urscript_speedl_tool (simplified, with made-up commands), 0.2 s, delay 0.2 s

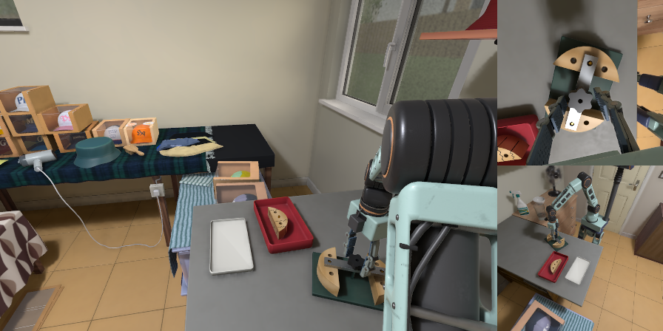R 312 549 476, 0 100 0, 29 0 -96, 60. Base. Camera 1602, 0 46 89, 100 0 0

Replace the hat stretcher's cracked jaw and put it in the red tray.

speedl(in_tool([0.001, 0.000, -0.002, 0.00, 0.01, -2.19]), a=5)
rq_move(144)
set_base([0.000, 0.000, 0.00])
